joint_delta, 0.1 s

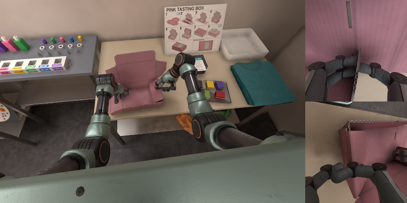R joints 28 -3 67 25 -95 -88, 564 -109 75, -1 45 -89, -3 89 45, 9, tips 0 -31 136, 12 -22 98, -12 11 149. L joints 22 -11 68 -4 -73 -89, 600 125 17, 29 -12 -95, 4 99 -11, 0, tips 0 10 129, 12 -4 130, -12 -6 132. Torso joints 803. Base. Camera 119 -8 747, 49 -6 -87, -13 -99 0

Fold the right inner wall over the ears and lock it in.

R501502496501501498497t500500500i500500501m500494498 L500501497502503501500t500491495i500506497m500510494 B500500500
